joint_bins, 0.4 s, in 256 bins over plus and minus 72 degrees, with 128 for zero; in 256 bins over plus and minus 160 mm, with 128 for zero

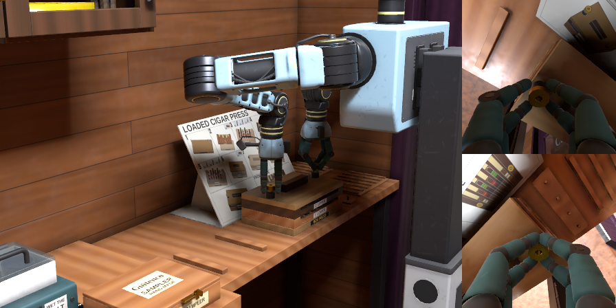R joints 93 52 -119 130 72 -69 -148, 332 -169 118, 0 -1 -100, -66 -75 0, 0, tips 20 -5 129, 19 7 130, -19 9 130, -19 -10 130. L joints 84 32 -110 120 -107 73 36, 334 66 112, 0 0 -100, 55 -83 0, 19, tips 18 18 131, 19 -18 131, -19 -18 131, -19 18 131. Torso joints 863. Base. Camera -542 1417 617, 58 -78 -25, -80 -60 -1

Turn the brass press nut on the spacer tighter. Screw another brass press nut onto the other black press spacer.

123 129 132 127 126 126 163 0 128 128 128 128 128 128 128 128 128 128 128 128 121 130 135 128 125 134 209 45 128 128 128 128 128 128 128 128 128 128 128 128 128 128 128 128
